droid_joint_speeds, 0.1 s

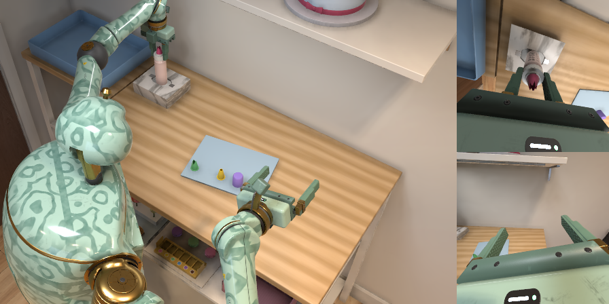R joints 84 60 -28 132 -130 72 2, 476 -178 463, 80 59 -11, 59 -76 26, 110. L joints 113 79 -92 52 -139 125 -32, 401 700 170, 0 -1 -100, 65 -76 0, 40. Torso joints 291. Base. Camera 87 -813 1345, 24 63 -74, 94 -33 3

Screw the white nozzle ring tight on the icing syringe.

[0.01, 0.00, 0.00, 0.01, -0.01, 0.01, 0.01, 0.00, 0.08, -0.01, -0.13, -0.02, 0.06, -0.02, -1.98, 0.68, 0.000, 0.000, 0.000, 0.00]
